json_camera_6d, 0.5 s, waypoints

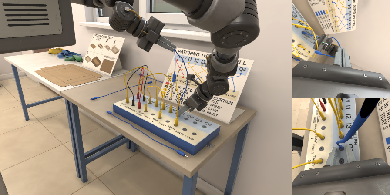R 147 60 866, -53 55 65, 57 -34 75, 26. L 95 -186 755, 85 39 36, 51 -79 -34, 2. Base. Camera 1208, 1 -92 -40
{"right": {"position": [0.147, 0.060, 0.866], "rotation": [-0.632, -0.764, 0.133, 0.570, -0.341, 0.748], "gripper": 0.026}, "left": {"position": [0.095, -0.186, 0.755], "rotation": [-0.153, -0.476, 0.866, 0.509, -0.789, -0.344], "gripper": 0.002}, "base": [0.000, 0.000, 0.000]}

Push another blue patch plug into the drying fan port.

{"right": {"position": [0.183, 0.020, 0.821], "rotation": [-0.631, -0.764, 0.136, 0.573, -0.341, 0.745], "gripper": 0.030}, "left": {"position": [0.094, -0.186, 0.755], "rotation": [-0.150, -0.476, 0.866, 0.510, -0.788, -0.345], "gripper": 0.000}, "base": [0.000, 0.000, 0.000]}
